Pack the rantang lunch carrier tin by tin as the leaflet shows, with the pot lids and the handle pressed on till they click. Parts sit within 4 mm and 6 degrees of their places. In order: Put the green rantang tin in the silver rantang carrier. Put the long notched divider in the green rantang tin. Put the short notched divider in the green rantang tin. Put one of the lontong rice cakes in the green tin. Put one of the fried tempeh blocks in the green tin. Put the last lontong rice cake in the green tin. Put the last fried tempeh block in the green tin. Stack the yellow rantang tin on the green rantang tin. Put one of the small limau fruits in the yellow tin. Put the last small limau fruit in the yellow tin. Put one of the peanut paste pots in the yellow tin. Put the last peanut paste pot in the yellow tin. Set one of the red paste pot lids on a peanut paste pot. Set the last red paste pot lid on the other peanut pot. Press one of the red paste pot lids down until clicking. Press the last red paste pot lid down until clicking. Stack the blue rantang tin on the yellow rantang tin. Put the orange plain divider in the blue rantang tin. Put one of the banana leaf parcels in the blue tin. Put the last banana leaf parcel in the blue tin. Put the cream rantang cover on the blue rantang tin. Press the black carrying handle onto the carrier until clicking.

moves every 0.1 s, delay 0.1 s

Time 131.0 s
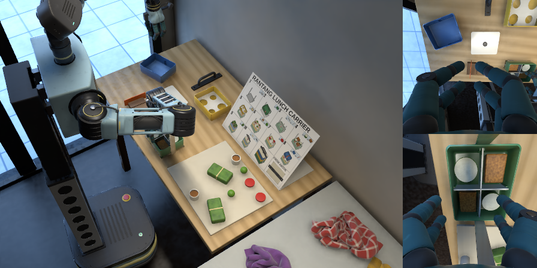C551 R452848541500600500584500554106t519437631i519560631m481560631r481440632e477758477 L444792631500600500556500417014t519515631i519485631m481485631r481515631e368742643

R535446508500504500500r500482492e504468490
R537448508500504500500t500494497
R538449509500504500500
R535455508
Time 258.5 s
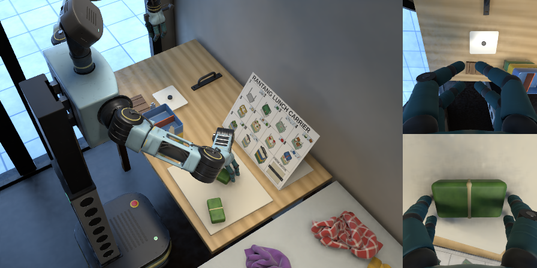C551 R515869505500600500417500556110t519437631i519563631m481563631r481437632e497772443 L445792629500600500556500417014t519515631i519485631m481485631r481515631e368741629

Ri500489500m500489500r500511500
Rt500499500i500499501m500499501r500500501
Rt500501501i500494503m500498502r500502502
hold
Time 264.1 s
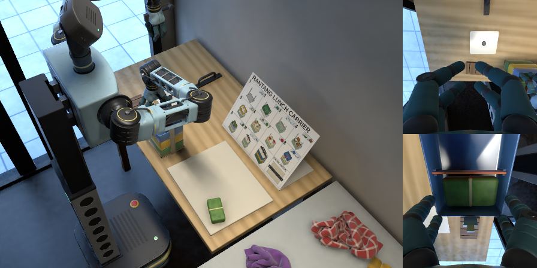C551 R445834559500600500417500444105t519440631i519561631m481558632r481443632e490766499 L445792629500600500556500417014t519515631i519485631m481485631r481515631e368741629

Ri500501500r500497499
hold
hold
R503487492500498500500t500496500i500504500m500505500r500495500
R509476483500495500500
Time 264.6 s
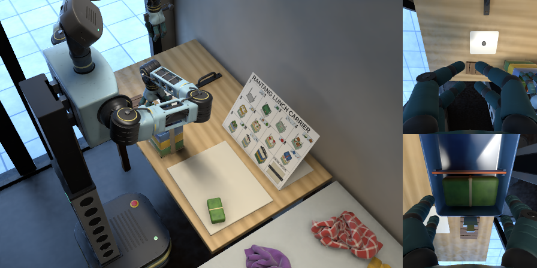C551 R445834559500600500417500444108t519439631i519562631m481561631r481438631e490765499 L445792629500600500556500417014t519515631i519485631m481485631r481515631e368741629

R519474466500490500500
R528483451500486500500
R534494440500482500500
R536502437499481500500
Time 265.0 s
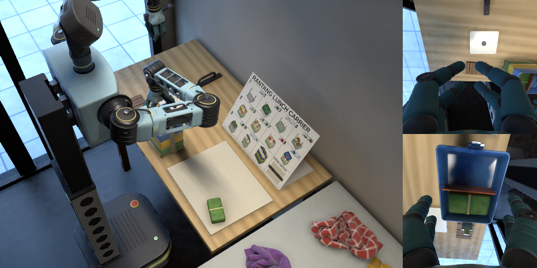C551 R453827545500600501426501433112t519435631i519565631m481565631r481434631e499760484 L445792629500600500556500417014t519515631i519485631m481485631r481515631e368741629

R536507436499480500500
R535511437499480500500
R534515437499480500500e502492427
R534518437499480500500e495491427
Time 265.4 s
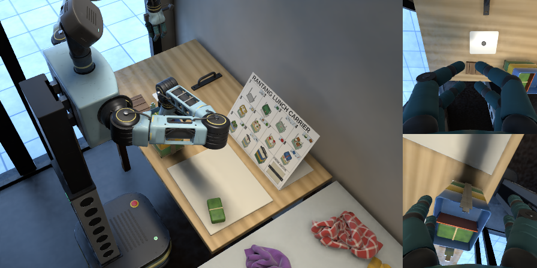C551 R465830524500600501444501417112t519435631i519565631m481565631r481434631e503758459 L445792629500600500556500417014t519515631i519485631m481485631r481515631e368741629

R534520438499480500500
R533522438499480500500
R533524439499480499500
R532525439499480499500
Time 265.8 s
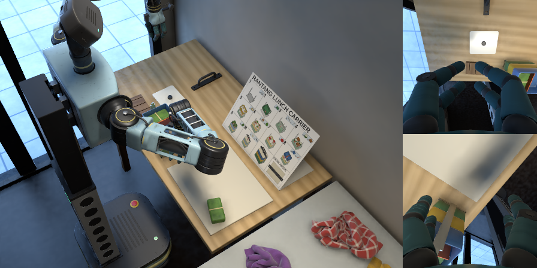C551 R477837504499600501465500406112t519435631i519565631m481565631r481434631e497756434 L445792629500600500556500417014t519515631i519485631m481485631r481515631e368741629

R532526440499481499500
R531526440499481499500
R531527440499481499500
R531527440500480499500
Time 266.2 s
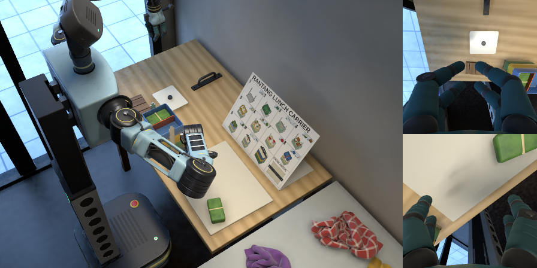C551 R488847483499600500487500401112t519435631i519565631m481565631r481434631e486755416 L445791629500600500556500417014t519515631i519485631m481485631r481515631e368741629

R531527441500480500500
R531526442500481499500
R528524446499483499500
R524520454499485499500
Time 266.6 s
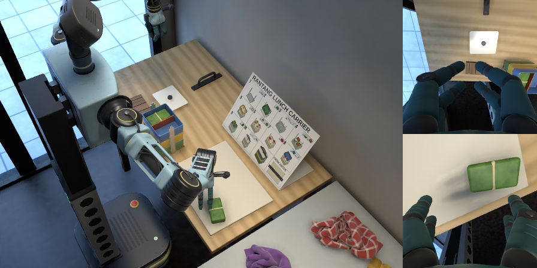C551 R499856464499600500510500401112t519435631i519565631m481565631r481434631e477753408 L445791629500600500556500417014t519515631i519485631m481485631r481515631e368741629

R515513470
R507506485500495499500
hold
hold
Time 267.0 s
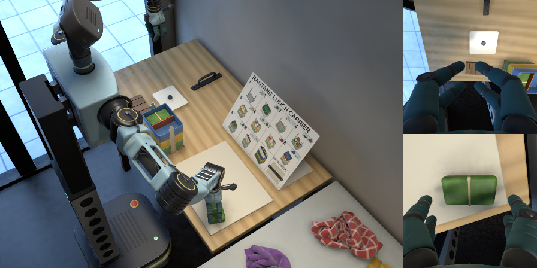C551 R503860456500600500519500402112t519435631i519565631m481565631r481434631e475753406 L445791629500600500556500417014t519515631i519485631m481485631r481515631e368741629

hold
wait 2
R499499501
R498499502
hold
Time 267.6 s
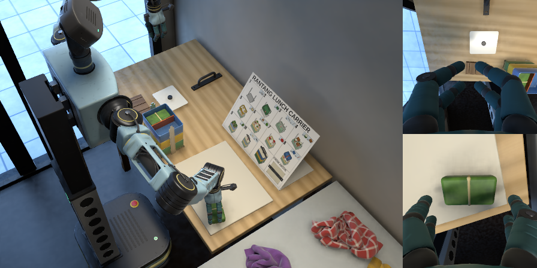C551 R503859456500600500519500402112t519435631i519565631m481565631r481434631e475753406 L445791629500600500556500417014t519515631i519485631m481485631r481515631e368741629

hold
R499500500
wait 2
R500507499
R500515499
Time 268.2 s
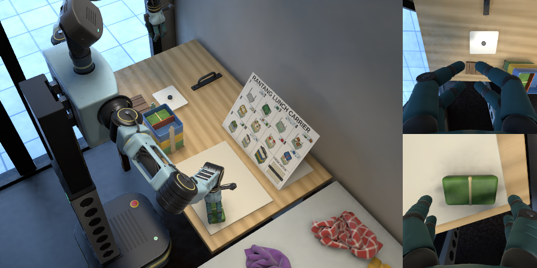C551 R503860457500600500519500402112t519435631i519565631m481565631r481434631e475753407 L445791629500600500556500417014t519515631i519485631m481485631r481515631e368741629

R500521499
R500521500500499500500
R499518500
R499514499
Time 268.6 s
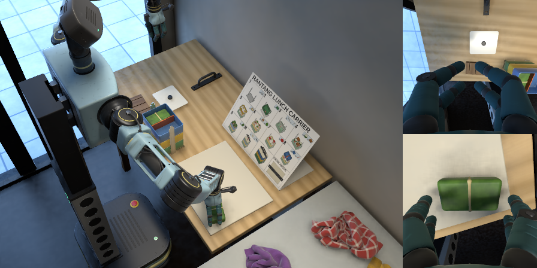C551 R503866456500600500519500402112t519435631i519565631m481565631r481434631e480755410 L445791629500600500556500417014t519515631i519485631m481485631r481515631e368741629

R498509499
hold
hold
hold
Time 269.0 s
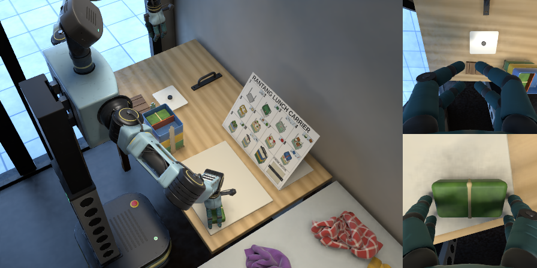C551 R503870456500600500519500402112t519435631i519565631m481565631r481434631e481756411 L445791629500600500556500417014t519515631i519485631m481485631r481515631e368741629

Rt500505500i500494500m500495500r500505500
Rt500512500i500488500m500489500r500511500
hold
Rt500502500i500496500m500495500r500505500
Rt500500501i500496502m500498501r500501501
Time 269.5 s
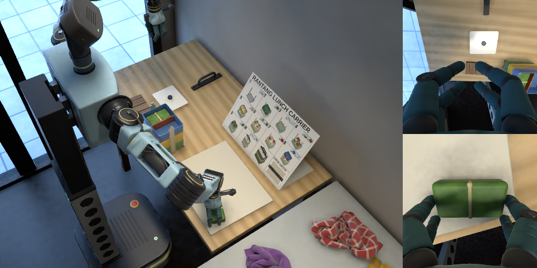C551 R503870456500600500519500402098t519444631i519558631m481556632r481444632e481756411 L445791629500600500556500417014t519515631i519485631m481485631r481515631e368741629

Rt500501502i500494503m500498502r500502502
R499497500t500505501i500492502m500495501r500505501
R499486501500501500500t500506501i500492501m500494501r500506501
R497473505500502500500t500506500
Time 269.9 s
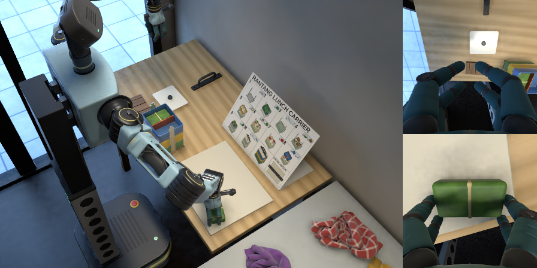C551 R503868456500600500519500402096t519444632i519556632m481552633r481448633e480756411 L445791629500600500556500417014t519515631i519485631m481485631r481515631e368741629

R492461515500506500500
R485454527500511500500
R479455538500515500500i500493501
R475458546500518500500
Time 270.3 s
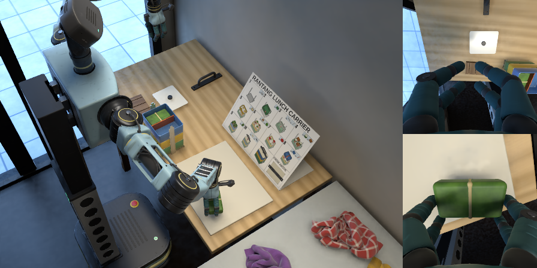C551 R499854464500600500509500400095t519445632i519556632m481550633r481450633e476753407 L445791628500600500556500417014t519515631i519485631m481485631r481515631e368741629

R473463551500520500500
R472466553500521501500
R471468553500521501500
R470469553500521501500
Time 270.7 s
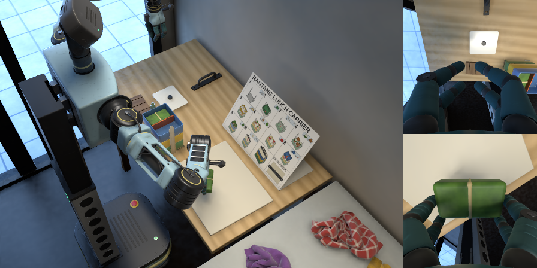C551 R490842481500600500484500401094t519445632i519555632m481550633r481450633e482754413 L445792629500600500556500417014t519515631i519485631m481485631r481515631e368741629

R470469553500521500500
R470470553500522500500
R470470553500522500500e534501553
R470470553501521500500
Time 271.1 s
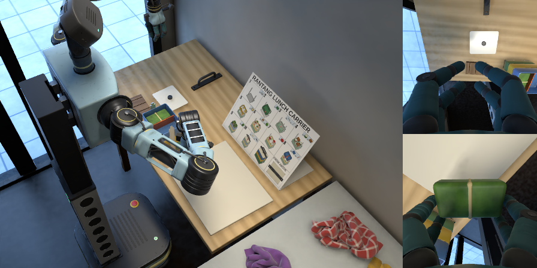C551 R480832500500600499460499408094t519445632i519555632m481550633r481450633e494756428 L445791629500600500556500417014t519515631i519485631m481485631r481515631e368741629

R470470553501521500500
R469472554501521501500
R468475554501521501500
R467478555501520501500
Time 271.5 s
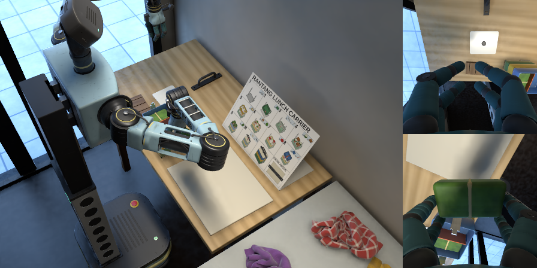C551 R470822518500600500438500421094t519445632i519555632m481550633r481450633e502756450 L445792629500600500556500417014t519515631i519485631m481485631r481515631e368741629

R466485555501520500500e503501573
R466492555501520500500
R469504549501518500500
R474514540501515500500
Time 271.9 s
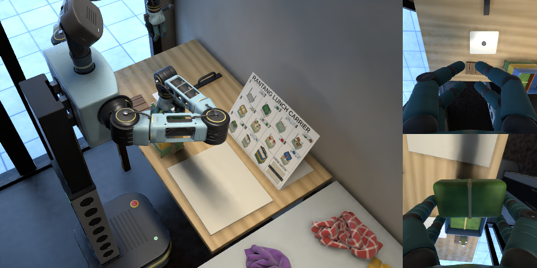C551 R459819537500600499422500438094t519445632i519555632m481550633r481450633e502758475 L445792629500600500556500417014t519515631i519485631m481485631r481515631e368741629

R483524525501510500500
R491528512
R497522503501502500500
hold
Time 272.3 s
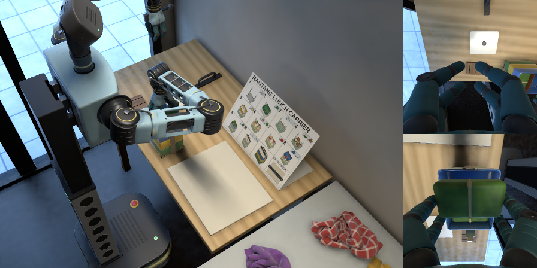C551 R454827544500600499416500445094t519445632i519555632m481550633r481450633e499763483 L445792629500600500556500417014t519515631i519485631m481485631r481515631e368741629

hold
hold
hold
hold
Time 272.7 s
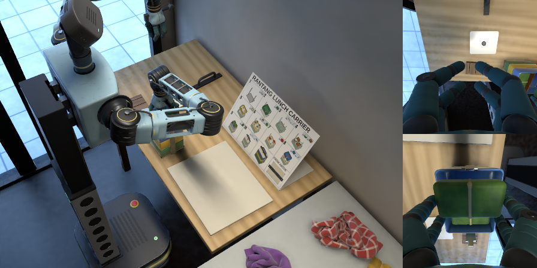C551 R454828544500600500416500445094t519445632i519555632m481550633r481450633e499763483 L445792629500600500556500417014t519515631i519485631m481485631r481515631e368741629

hold
R501499497
hold
hold
hold
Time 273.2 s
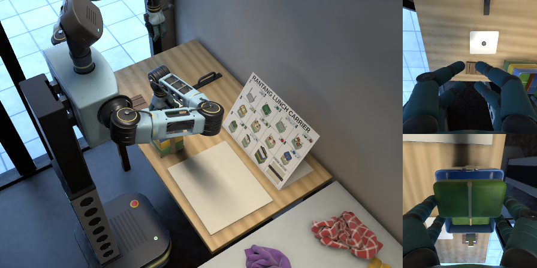C551 R454828544500600500416500445094t519445632i519555632m481550633r481450633e499763483 L445792629500600500556500417014t519515631i519485631m481485631r481515631e368741629

hold
R499508498
R499515498
R499518498
R499515498
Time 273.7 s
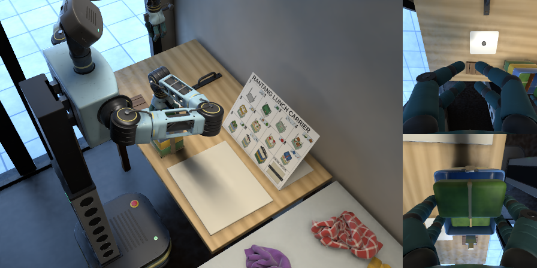C551 R454831544500600500416500445094t519445632i519555632m481550633r481450633e498765483 L445792629500600500556500417014t519515631i519485631m481485631r481515631e368741629

R499509499
hold
hold
hold
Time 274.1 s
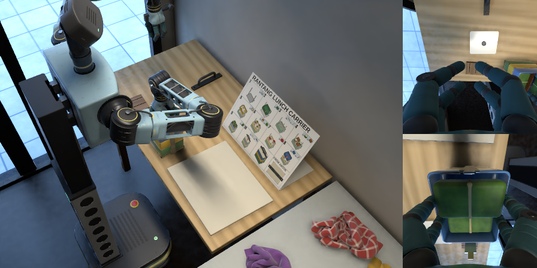C551 R454835544500600500416500445094t519445632i519555632m481550633r481450633e498766483 L445792629500600500556500417014t519515631i519485631m481485631r481515631e368741629

R500500498t500503501i500495501
Rt500501500i500498500
Rt500499500i500501500m500501500r500499500
Rt500497500i500503500m500504500r500496500
Rt500497500i500504500r500497500
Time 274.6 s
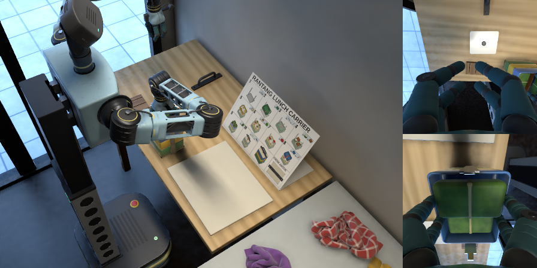C551 R454835544500600500416500445097t519444632i519557632m481550633r481449633e498766483 L445792629500600500556500417014t519515631i519485631m481485631r481515631e368741629

hold
Ri500501500r500498500
Rt500499500m500504500
Rm500505500r500497500
hold
Rm500506499
Rr500496499
Rm500507498
Rm500508498r500495499
Rt500497500i500502500m500512497r500491498
Ri500503500m500516496r500487497
Rt500497500m500520495r500483496
Ri500502500m500523493r500481494
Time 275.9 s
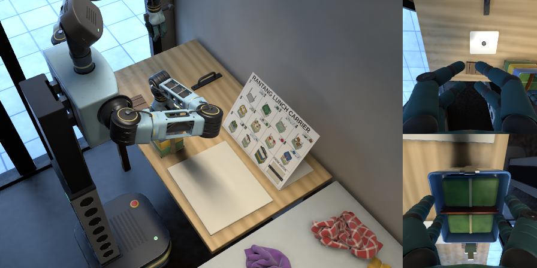C551 R454835544500600500416500445108t519438631i519562631m481550635r481449635e498766483 L445792629500600500556500417014t519515631i519485631m481485631r481515631e368741629

Rm500525491r500478493
Rm500528489r500476491
Rm500530488r500473490
Rm500532487r500471489
Rm500534486r500469488
Rm500536484r500467486
Rt500498500i500502500m500540481r500463484
Rm500543479r500461482
Rm500545477r500459480
Rm500547475r500457478
Rm500548473r500454475
Rm500549472r500452473
Rm500551471r500451472
Rm500552469r500450470
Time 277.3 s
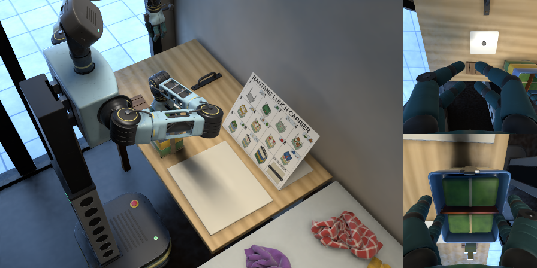C551 R454834544500600500416500445112t519435631i519565631m481551635r481449635e498766483 L445792629500600500556500417014t519515631i519485631m481485631r481515631e368741629

Rm500552467r500448468
hold
R500500499
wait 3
Rt500498499i500502499m500554465r500447465
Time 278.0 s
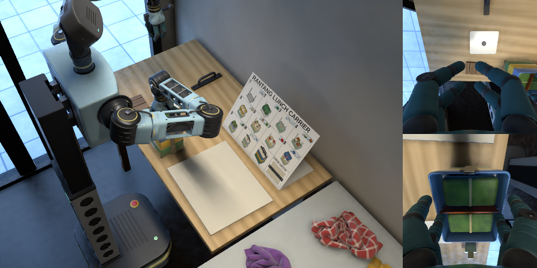C551 R454834544500600500416500445112t519434631i519566631m481550636r481449636e498766483 L445792629500600500556500417014t519515631i519485631m481485631r481515631e368741629

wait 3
Rt500511500i500489500m500522489r500479489
Rt500513501i500487501m500508494r500493494
Rt500513500i500487500m500504495r500496495
Rt500512500i500488500m500497497r500503497
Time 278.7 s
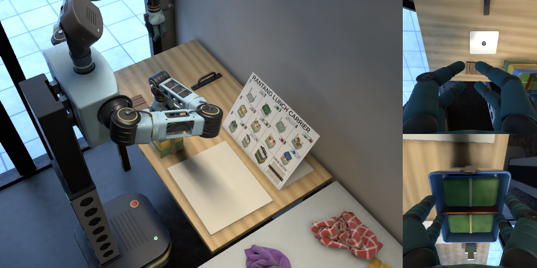C551 R454834544500600500416500445094t519445631i519555631m481556632r481444631e498766483 L445792629500600500556500417014t519515631i519485631m481485631r481515631e368741629

R499499498t500511500i500489500m500490500r500511500
Rt500505500i500495500m500490500r500511500
Rt500504500i500495500m500495500r500505500
Rt499500500i500499500m500501500r500500499
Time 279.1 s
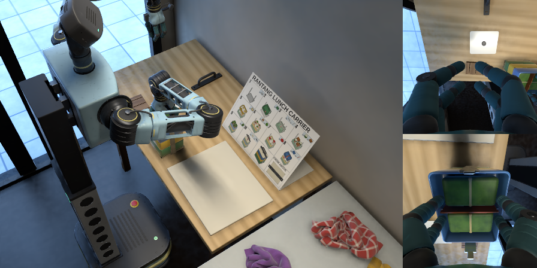C551 R454834544500600500416500445076t519455631i519546631m481546631r481454631e498766483 L445792629500600500556500417014t519515631i519485631m481485631r481515631e368741629

Rt500505500i500494500m500496500r500505500
Rt500501500i500498500m500498500r500502500
Rt500503500i500495500m500495500r500505500
Rt500499500i500501500m500499500r500499500
Ri500501500r500499500
hold
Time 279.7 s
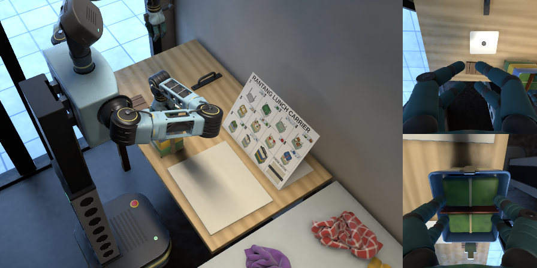C551 R454834544500600500416500445071t519456631i519544631m481543631r481456631e498766483 L445792629500600500556500417014t519515631i519485631m481485631r481515631e368741629

Rt500499500
hold
R503496496 L500505497t500509500i500491500m500491500r500509500
R511486490 L502518493t500513500i500487500m500487500r500513500
R522473484 L503535489
R531461477 L505550484
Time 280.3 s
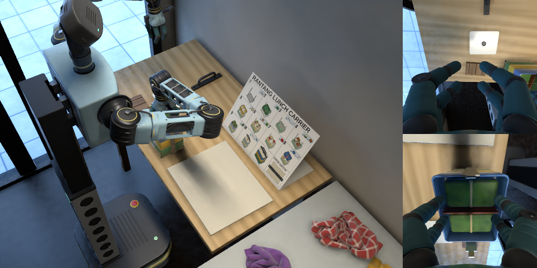C551 R457830542500600500416500445072t519456631i519544631m481544631r481456631e500764479 L445797628500600500555500417035t519526631i519475631m481475631r481525631e369742630

R537455473 L505558482
R539451472 L505563481r500501500
R540450471 L505564482
R540450471 L505565482500499499500e519518499
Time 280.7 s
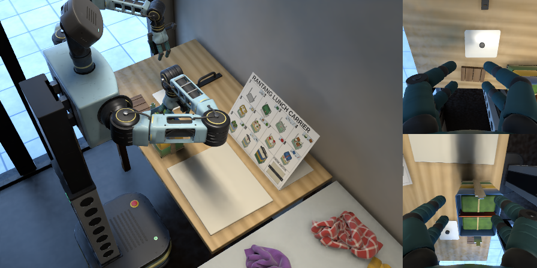C551 R470815533500600501416501445072t519456631i519544631m481544631r481456631e503755464 L447818622499600500556501417040t519528631i519472631m481472631r481528631e373749630

R540451471 L505564483e520519498
R540451471 L504564483e521520497
R541451470 L504565483e523524495
R541451470 L504565483e525526493
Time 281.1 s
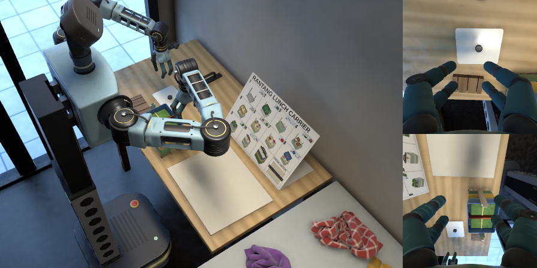C551 R484798523500600501416501445072t519456631i519544631m481544631r481456631e502747449 L449840617499600500556500417040t519528631i519472631m481472631r481528631e380755629

R541452470 L504563484
R541452471 L504556486
R540454472 L502544489
R536458474 L501526494
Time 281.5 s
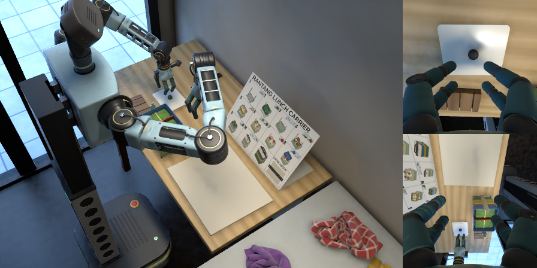C551 R499782514500600501416500445072t519456631i519544631m481544631r481456631e499742438 L451860612499600500556500417040t519528631i519472631m481472631r481528631e388764626

R528466479
R516479486
L499500500
hold
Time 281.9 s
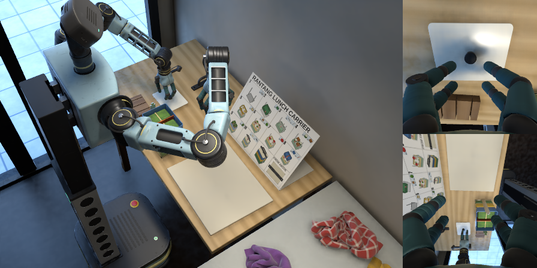C551 R506773508500600501416500445072t519456631i519544631m481544631r481456631e498741435 L451863611500600500556500417040t519528631i519472631m481472631r481528631e388766625

hold
hold
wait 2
R498500500
R498500501
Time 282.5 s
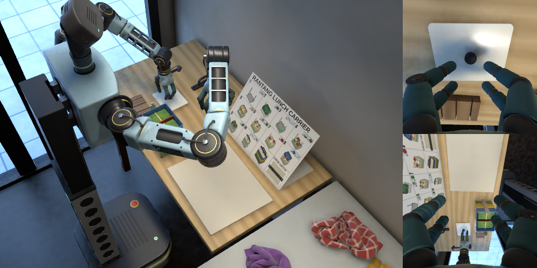C551 R506773508500600500416500445072t519456631i519544631m481544631r481456631e498741435 L451863611500600500556500417040t519528631i519472631m481472631r481528631e388766625

hold
hold
hold
R499499499 L499507498
L499514498
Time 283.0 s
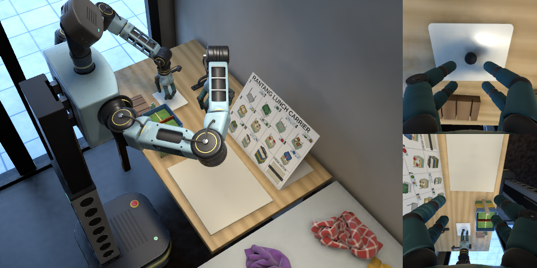C551 R506773509500600500416500445072t519456631i519544631m481544631r481456631e498740436 L451863611500600500556500417040t519528631i519472631m481472631r481528631e389766625

L499520498
L499520498
L499518499
L499514499
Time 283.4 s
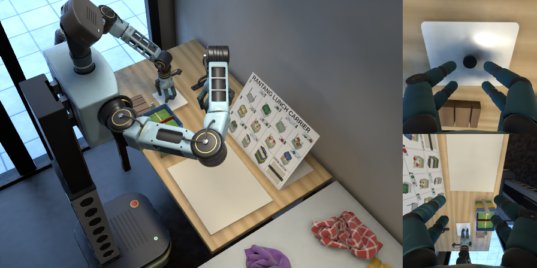C551 R506773509500600500416500445072t519456631i519544631m481544631r481456631e498740436 L451869611500600500556500417040t519528631i519472631m481472631r481528631e391769624

L499508499
L499503500
hold
hold
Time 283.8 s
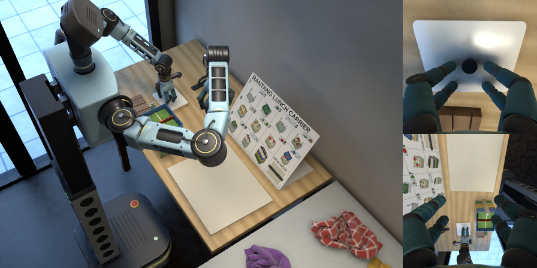C551 R506773508500600500416500445072t519456631i519544631m481544631r481456631e498740436 L451872611500600500556500417040t519528631i519472631m481472631r481528631e391771623

Lt500488500i500512500m500512500r500488500
hold
Lt500492500i500509500m500509500r500491500
Lt500490496i500516494m500516494r500483494
Lt500481491i500529486m500528486r500472486
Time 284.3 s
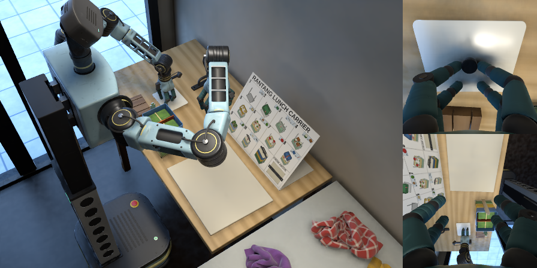C551 R506773508500600500416500445072t519456631i519544631m481544631r481456631e498740436 L451872611500600500556500417021t519518631i519481631m481482631r481518631e391771623

Lt500475487i500537478m500535478r500465478
L499492499m500525484r500475484
L499480499t500476488i500536478m500523485r500477485
L498464496499501499500t500478490i500533481m500520488r500480488
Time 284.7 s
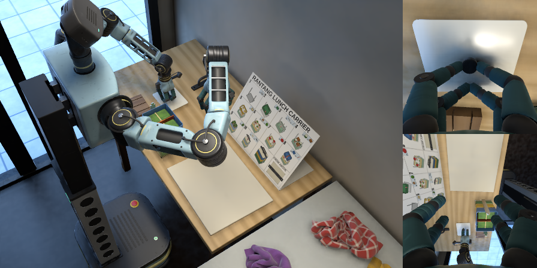C551 R506773509500600500416500445072t519456631i519544631m481544631r481456631e498740436 L451871611500600500556500417016t519516630i519483630m481495626r481505626e390770624

L496450490498501499500t500482493i500529486m500515492r500485492
L494442483498502499500t500480491i500532483m500518489r500482489
L492438478498502499500t500478489i500534480m500521487r500479487e483471510
L492438474
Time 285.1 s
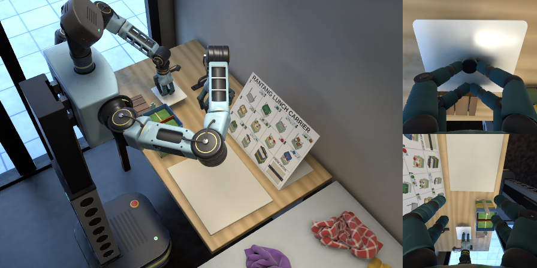C551 R506773509500600500416500445072t519456631i519544631m481544631r481456631e498741436 L450855607502600499555498416016t519516630i519483630m481495626r481505626e384761627

L492439470498502500500t500479490i500533481m500520488r500480488
L493443465t500480491i500532482m500519489r500481489
L495446460498502500500
L497452454498501500500t500481491i500531483m500517489r500482489
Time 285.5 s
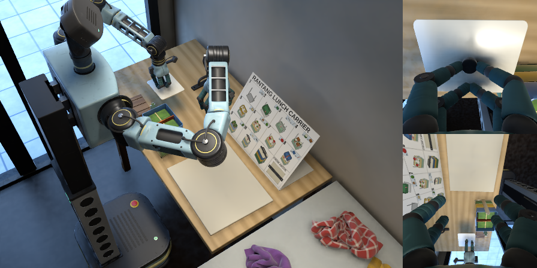C551 R506773509500600500416500445072t519456631i519544631m481544631r481456631e498741436 L448835597503600497553496415016t519515630i519483630m481495627r481505627e381754629

L500458448498500500500t500481492i500530484m500517490r500483490
L500465443498499500500t500482493i500529485m500516491r500484491
L501469439
L500475437499498500500t500483493i500528486m500515492r500485492e541490489
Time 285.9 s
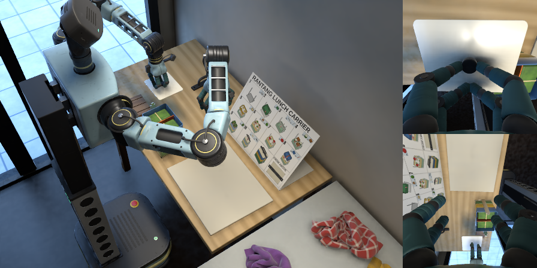C551 R506773509500600500416500445072t519456631i519544631m481544631r481456631e498741436 L448821580503600496553495416016t519516630i519483630m481495627r481505627e388750628

L500479435i500527487m500514492r500486492
L499487435499499500500t500484494i500526488m500513493r500487493
L499495435498500499500t500485494i500525489m500512494r500488494
L498507446496500498500i500524489m500511494r500489494
